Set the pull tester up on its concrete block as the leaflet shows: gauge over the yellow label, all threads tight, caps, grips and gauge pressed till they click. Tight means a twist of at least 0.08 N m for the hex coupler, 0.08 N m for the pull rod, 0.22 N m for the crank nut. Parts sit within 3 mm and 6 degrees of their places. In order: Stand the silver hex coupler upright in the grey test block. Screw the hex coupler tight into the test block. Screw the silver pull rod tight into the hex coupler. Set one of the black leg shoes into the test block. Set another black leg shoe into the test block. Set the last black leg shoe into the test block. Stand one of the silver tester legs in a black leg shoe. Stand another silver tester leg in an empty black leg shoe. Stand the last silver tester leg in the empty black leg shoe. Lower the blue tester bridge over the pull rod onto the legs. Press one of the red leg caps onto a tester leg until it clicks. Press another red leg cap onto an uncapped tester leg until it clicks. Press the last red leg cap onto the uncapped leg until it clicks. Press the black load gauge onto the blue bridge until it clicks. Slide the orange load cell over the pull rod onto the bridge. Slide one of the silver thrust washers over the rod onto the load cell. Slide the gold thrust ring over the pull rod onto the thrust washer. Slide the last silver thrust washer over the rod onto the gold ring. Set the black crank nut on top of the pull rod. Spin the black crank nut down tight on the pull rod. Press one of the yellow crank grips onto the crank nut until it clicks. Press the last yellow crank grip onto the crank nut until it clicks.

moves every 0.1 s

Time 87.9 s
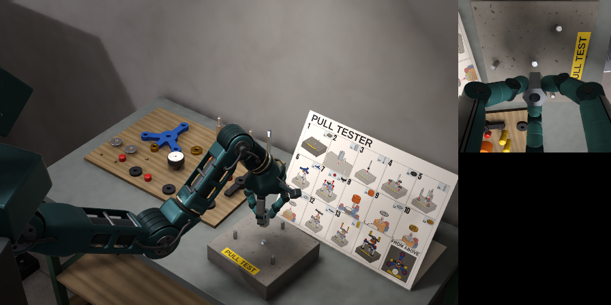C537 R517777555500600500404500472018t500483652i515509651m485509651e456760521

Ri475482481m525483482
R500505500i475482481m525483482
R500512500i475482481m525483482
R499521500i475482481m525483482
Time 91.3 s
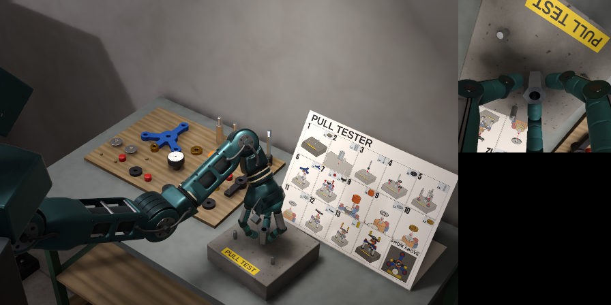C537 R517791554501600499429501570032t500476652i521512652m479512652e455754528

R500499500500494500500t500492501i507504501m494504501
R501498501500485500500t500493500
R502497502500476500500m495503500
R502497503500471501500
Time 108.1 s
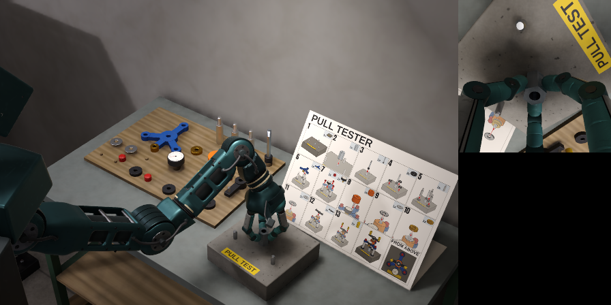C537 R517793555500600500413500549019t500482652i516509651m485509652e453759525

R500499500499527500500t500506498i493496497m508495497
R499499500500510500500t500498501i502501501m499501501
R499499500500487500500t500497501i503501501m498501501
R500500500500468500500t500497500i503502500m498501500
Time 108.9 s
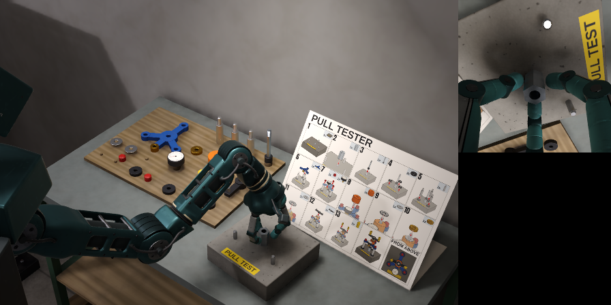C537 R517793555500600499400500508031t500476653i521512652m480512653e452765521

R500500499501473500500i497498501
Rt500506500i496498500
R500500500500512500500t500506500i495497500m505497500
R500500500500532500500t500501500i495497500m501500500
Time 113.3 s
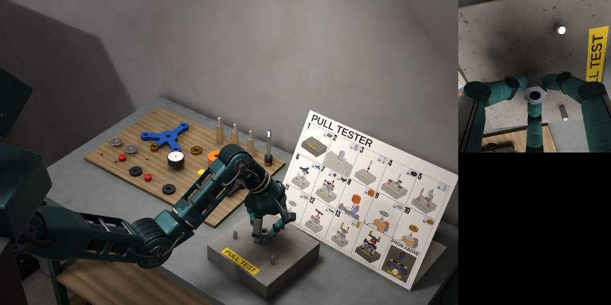C537 R517793555499600500400499496022t500481653i517510653m483510653e452765520

R499500501500553500500t500523486i470483479m529483479
R500500501499550500500t500525485i469482477m530483477
R499499501499543500500t500518490i476486485m523487485
R499499501499528500500t500506497i492495496m508495496
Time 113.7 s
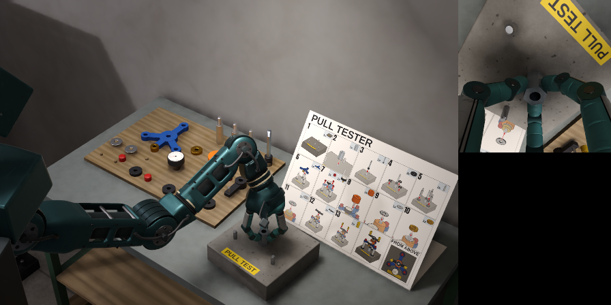C537 R517793555500600500421500561019t500483651i515509652m485509651e454757527

R500499501500510500500t500499500i501500500m499500500
R500499500500488500500t500498500i501501500m498501500
R499499500500468500500t500498500i502501500m498501500
R499500500500454500500t500498500i502501500m498501500
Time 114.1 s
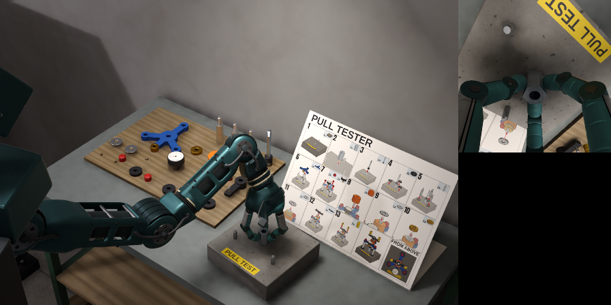C537 R517793555499600500414500551024t500480652i518510652m483510652e454758526

R500500500500448500500t500497500i503502500m497502500
R500500499500450500500t500497500i502501500
R500500499501458499500t500499500i498499500m502499500
R500500499501473499500t500499501m503498501
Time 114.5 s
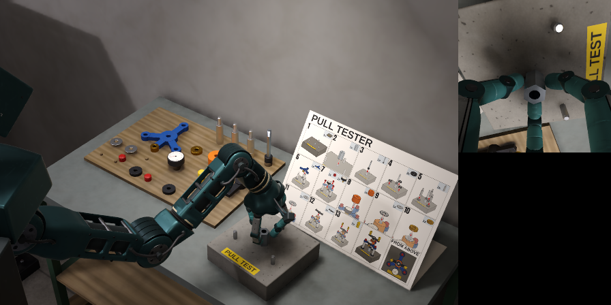C537 R517793555500600500401500484029t500476652i520511652m481511652e452766519

R500500500500489500500t500499500i496498500
R500500500500506500500i496498500m504498500
R500500500500518500500i501500500m502499500
R500500501500527500500t500510496i489493494m512493493
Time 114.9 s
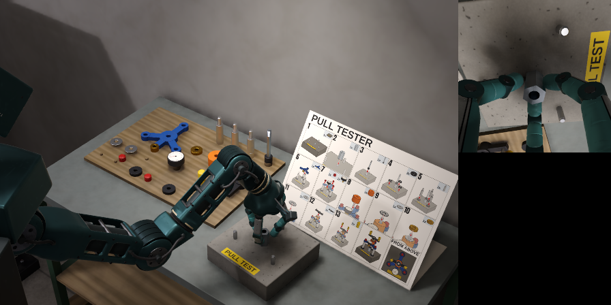C537 R517793554500600500401500486027t500476652i518510653m483510653e452766519

R501501501500531500500t500520491i477487485m524486484
R501500501500529500500t500526487i469482477m532482476
R502499500500526500500t500519491i477487485m524486484
R501499499500517500500t500505498i492496497m508496497
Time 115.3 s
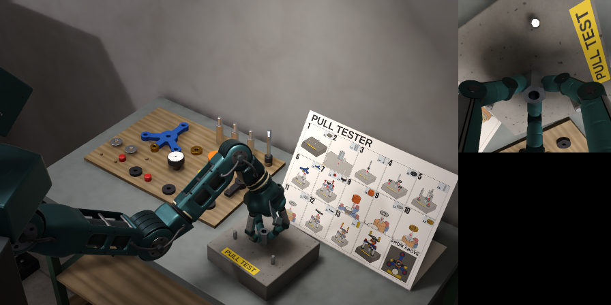C537 R517793555500600500404499526019t500481651i515509651m486508651e452762523

R500499499500509500500t500497501i501501501m498501501
Rt500496501i502501501m497502501
R501500500499501500500t500496500i503501500
hold
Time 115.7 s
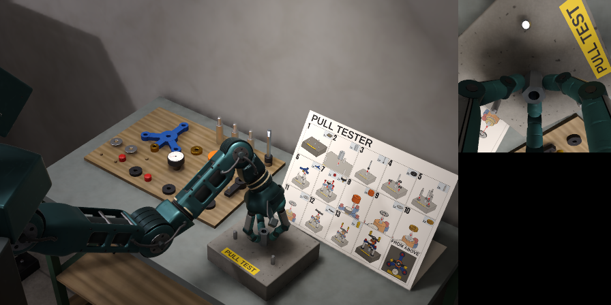C537 R517793555500600500406500534025t500477652i517510652m483510652e453761524

Rt500499500
R499500500500497500500t500502500
R499500500500484500500t500502500
R500500500500469500500t500501500i502501500m496502500
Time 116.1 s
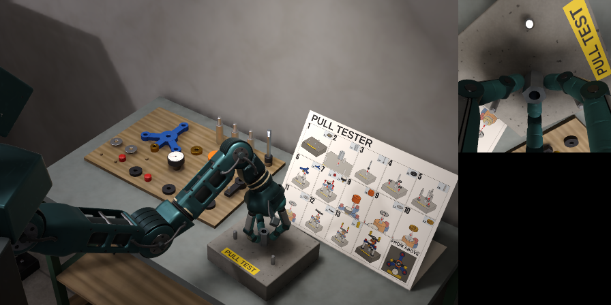C537 R517793555500600500405500530026t500477651i518511652m483510652e452762523

R500500499500462500500t500499501
R500500499501463500500t500500501i499499501m503498500
R500500500501474500500t500503501i497498501m504498500
hold
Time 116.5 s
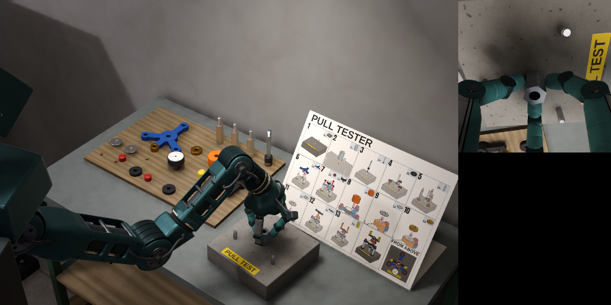C537 R517793555500600500402500480028t500477652i519511652m481511653e452766518

R500500500500512500500t500505500i495497500m505497500
R500500500500532500500t500505500i499499500m501500500
R500500500500547500500t500505498i493496497m507496497
R500500500500553500500t500515492i480488488m519489488
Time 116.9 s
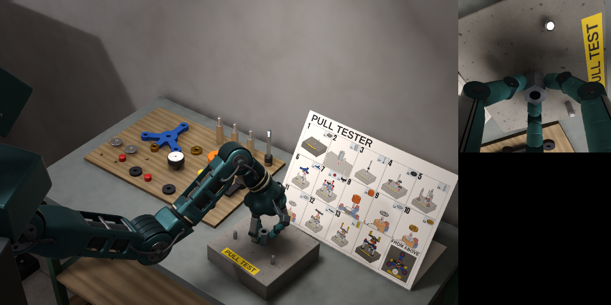C537 R517793555500600500401499514024t500480653i518510654m483510653e452764522

R499500500499550500500t500524486i469482478m530483479
R499499501499543500500t500519489i475486483m525486483
R500498500499527500500t500506498i492496497m508495497
R500498500500510500500t500498501i502501501m498501501
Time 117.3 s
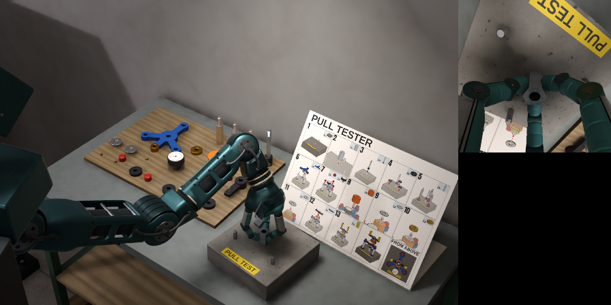C537 R517793555499600500426500567018t500482652i515509652m485509652e455755527

R499499500500488500500t500497501i503502501m497502501
R499500500500469500500t500497500i503502500m497502500
R500500500500454500500t500497500i503502500m497502500
R500500500500448500500t500495500i504503500m495503500
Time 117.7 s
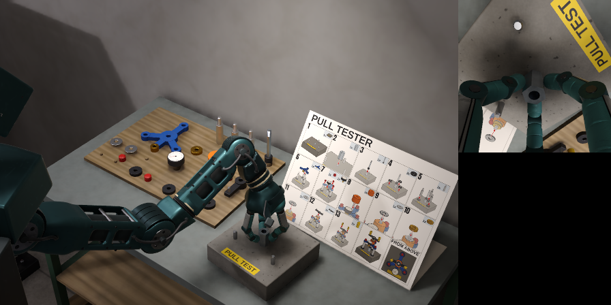C537 R517793555499600500410500544026t500479653i518511653m482510653e453761524

R500500500500450500500m496502500
R500500500501458500500t500504500i496498500m503498500
R500500499501473500500
R500500499501488499500t500506500
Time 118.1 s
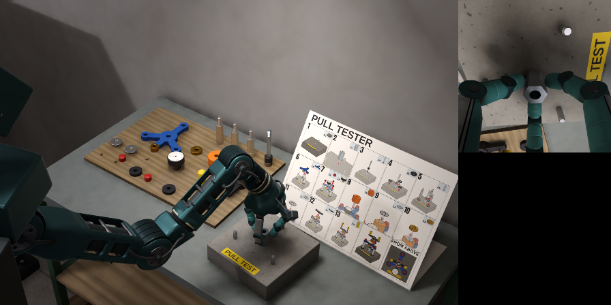C537 R517793555499600500403499477026t500479653i519511653m481511653e452766518

R500500500500505500500t500506500i494497500m505497500
R500500500500518500500t500506500i498499500m505497500
R500500500500527500500t500505498i493496497m507496497
R499501500500531500500t500515492i480488487m519489488
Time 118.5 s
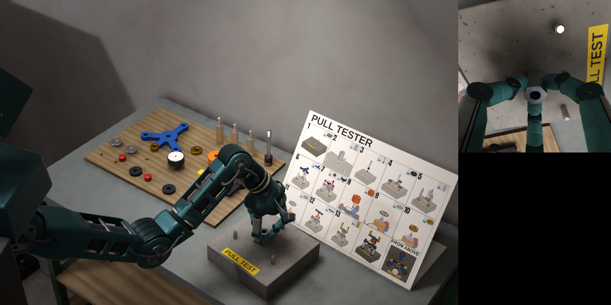C537 R517793555500600500400500496021t500482654i517510654m484509654e452765520

R499500500500530500500t500519488i474485482m525486482
R500500500500526500500t500516491i479488487m520489487
R500500499499517500500t500506498i492495497m506496498
R500499498499509500500t500500501i499500500m497502502
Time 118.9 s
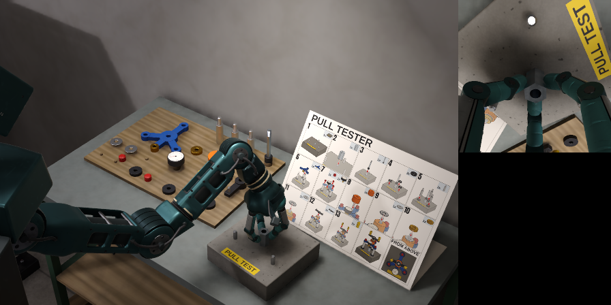C537 R517793556500600500405500531021t500481653i518511654m487508651e452762524

Rt500499501i499500500m496502502
Rt500499500i500500499m496502501
Rt500499499i501501499m497502500
Rt500496499i504502499m495503500
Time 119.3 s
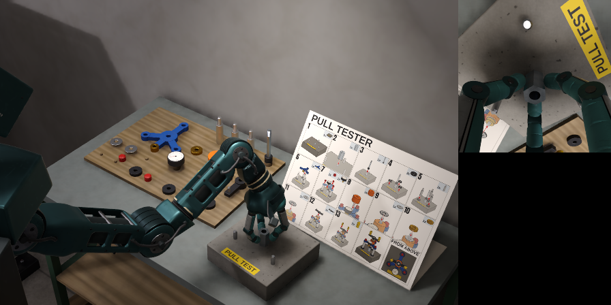C537 R517793555500600500406500534027t500478654i519511653m482511654e453761524

R500500500t500495499i504503499m494503499
Rt500497499i502501499m497502499
R500498500500501500500
R500491500t500501500m501500500
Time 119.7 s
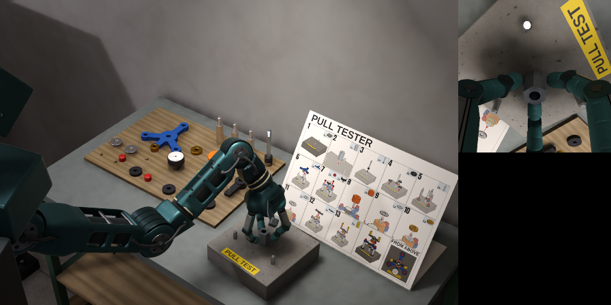C537 R517793555500600500406500534035t500474653i522513652m478513653e453761524

R499482502500499500500
R495477509500496500500
R490477518500493500500t500503500i498499500m502499500
R482484531500487500500t500504499i496498499m504498499
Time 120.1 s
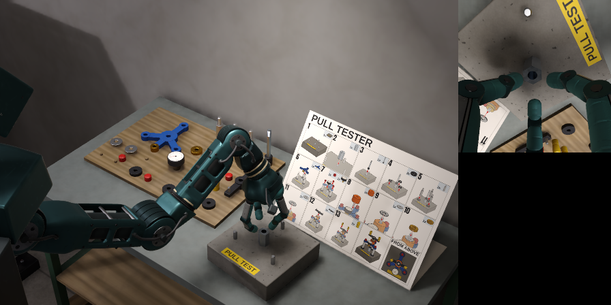C537 R515784558500600500404500529033t500476653i522512652m478512653e453758527

R474491543500482500500t500512495i486492494m515492493
R468495549500480500500t500501500i499500500m501499500
R465495549500479500500t500507497i492495496m509495496
R463495547500479500500t500495502i505503503m494503503
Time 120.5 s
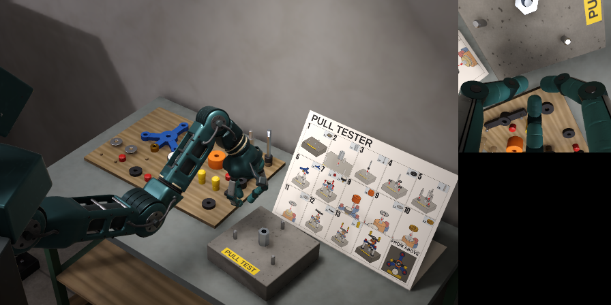C537 R503781577500600500400500502018t500482651i515509650m486508650e446756535

R461495545500479500500
R459495543501480501500
R458495541501480501500t500498501
R456495539500479500500
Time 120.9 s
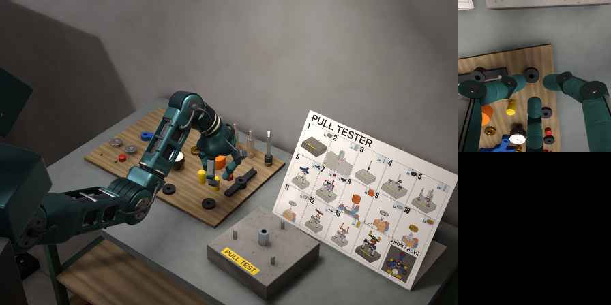C537 R486779595500600500404500472026t500479652i518510652m482511652e438755543

R454496538500479500500
R452496536501480500500
R451495534501480500500
R450495531500480500500
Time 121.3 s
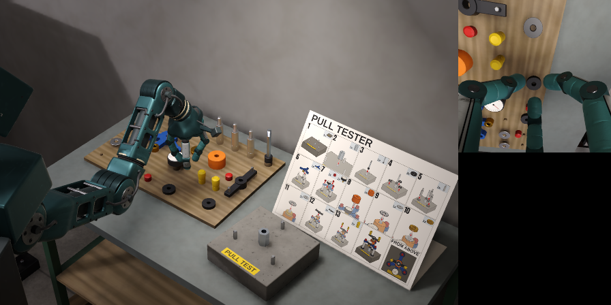C537 R466777611500600500417500445026t500478652i518511652m482511652e428754550

R449495528500480501500
R447495526500480501500
R447495525501480501500
R449495522501481500500
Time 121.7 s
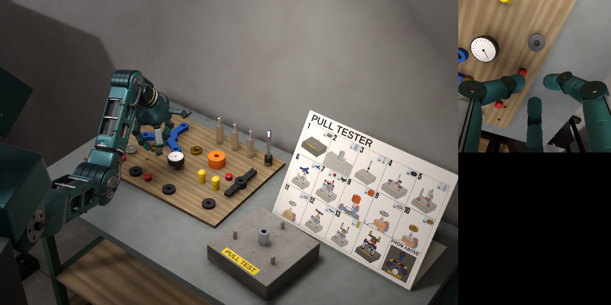C537 R447775621500600499433499425026t500478652i518511652m482511652e417752554

R452496518500483500500
R462497513500487500500
R475498508500491501500
R488499503
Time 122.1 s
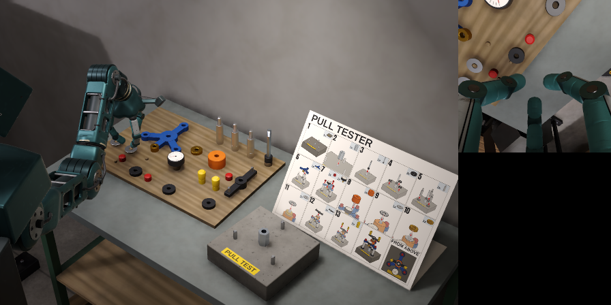C537 R428774628501600500452500412026t500478652i518511652m482511652e410750557

hold
R500500500501500500500
hold
hold
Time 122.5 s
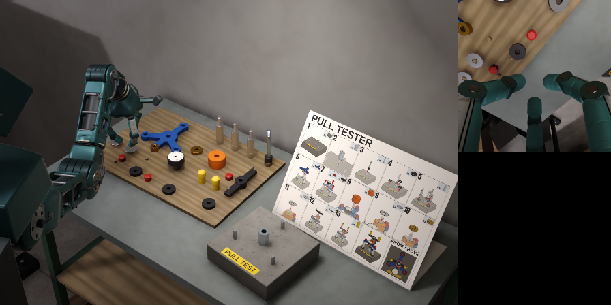C537 R427774628500600500454500411026t500478652i518511652m482511652e409751557

B500500499
B504500492
B512500479
R502501501 B521499463
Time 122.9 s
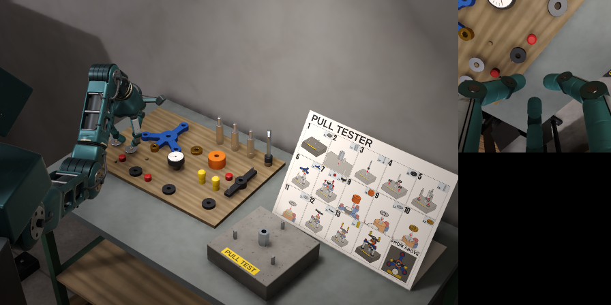C537 R431773628500600501452501412026t500478652i518511652m482511652e412751558

B528499448
R504503502 B533498438
B537498431
B540497427
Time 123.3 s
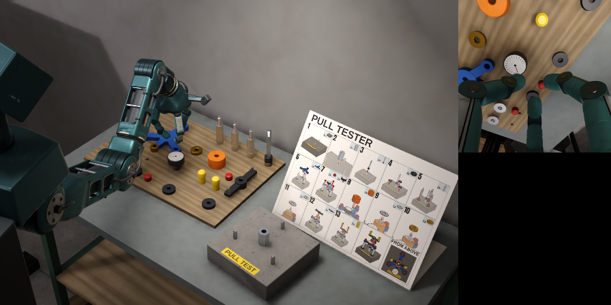C537 R463774633500600500437500422026t500478652i518511652m482511652e432751566

B541497426
R501500500 B538497430
B534498438
B529498448
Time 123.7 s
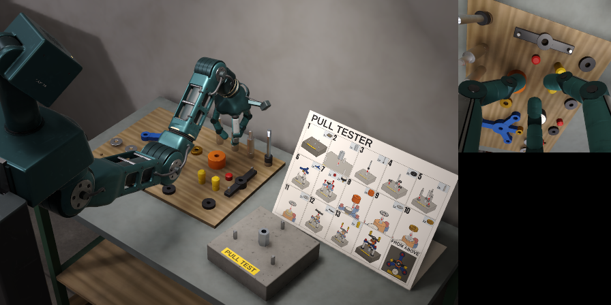C537 R502774630500600500423500437026t500478652i518511652m482511652e458751571

R498498499 B522499460
B514499476
R497498500 B506500490
R496498500
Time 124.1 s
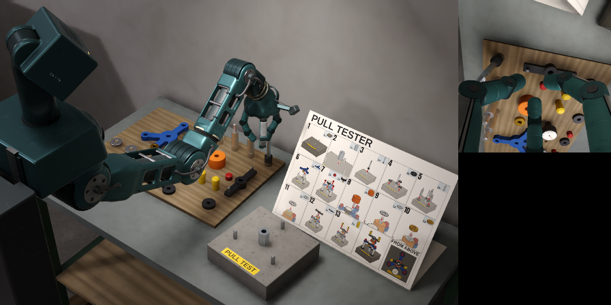C537 R517774627500600500418500443026t500478652i518511652m482511652e468751572

hold
hold
hold
hold
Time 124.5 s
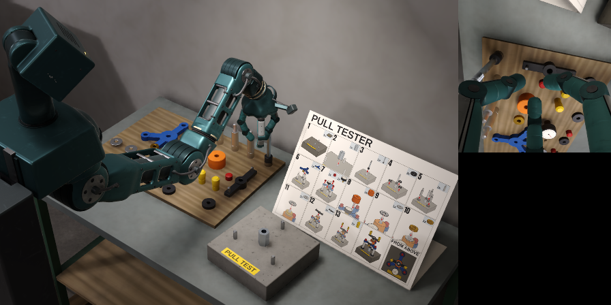C537 R516774627500600500418500443026t500478652i518511652m482511652e468751572

hold
hold
R500499501
R502500506501501499500
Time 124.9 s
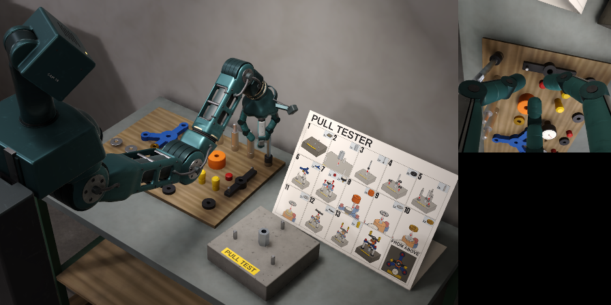C537 R516774627500600500418500443026t500478652i518511652m482511652e468750572

R505500512502501498500
R509500521504502497500
R512500529505503496500
R512500532506503496500
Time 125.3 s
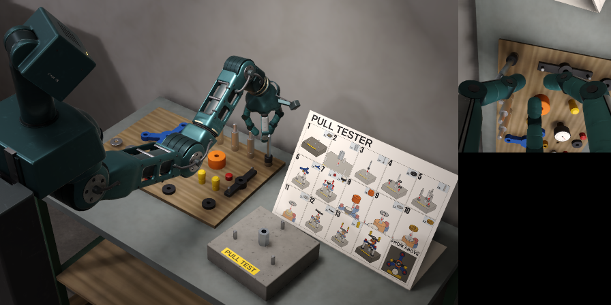C537 R520774635504600505416506446026t500478652i518511652m482511652e468746575

R511500532506502496500
R509500526505502497500
R506500518504502497500
R503499509
